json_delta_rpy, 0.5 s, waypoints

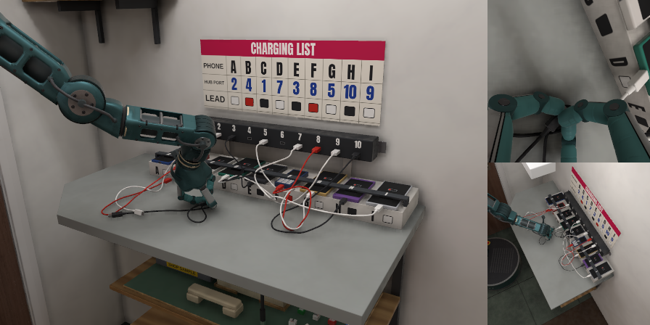R 598 -13 7, 45 23 -86, 78 -57 25, 6, tips 0 -15 137, -4 -2 129, -13 8 137. Base. Camera 145 -1018 491, 46 82 -33, 87 -50 -3

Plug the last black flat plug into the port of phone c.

{"arm": {"position": {"x": 0.8, "y": -0.8, "z": -0.9}, "rotation": {"roll": 0.0, "pitch": -0.2, "yaw": 0.0}, "grip": 0.00, "thumb": {"thumb_x": 0.0, "thumb_y": 14.0, "thumb_z": -9.0}, "index": {"index_x": -5.0, "index_y": -3.0, "index_z": -3.0}, "middle": {"middle_x": 17.0, "middle_y": -10.0, "middle_z": -13.0}}}
